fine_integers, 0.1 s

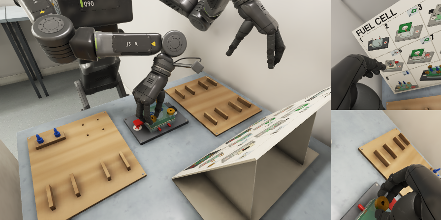R 517 -35 59, 1 1 -100, 26 -97 0, 17, tips 15 29 124, 25 62 125, 5 61 125, -10 42 56, -22 41 51. L 618 225 235, 0 -1 -100, -94 -33 0, 96, tips 15 12 123, 21 -106 124, 4 -106 125, -13 -107 122, -28 -105 102. Base. Camera 889 -249 446, -63 45 -64, 56 83 3
51745,-3451,5889,-31101,-4065,-113,1693,1516,2939,12397,2460,6179,12528,535,6084,12501,-1040,4222,5611,-2190,4122,5116,61840,22454,23471,25620,-18093,24,9600,1510,1200,12308,2141,-10598,12413,386,-10607,12493,-1306,-10706,12159,-2797,-10454,10211,0,0,0

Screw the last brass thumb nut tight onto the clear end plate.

51744,-3281,5875,-30915,-5282,-25,242,1614,3639,12197,2310,5729,12378,535,5685,12351,-1040,4322,5611,-2130,4082,5152,61841,22493,23467,25622,-18091,23,9600,1520,1172,12320,2134,-10597,12425,386,-10611,12488,-1297,-10618,12154,-2821,-10493,10211,13,10,3
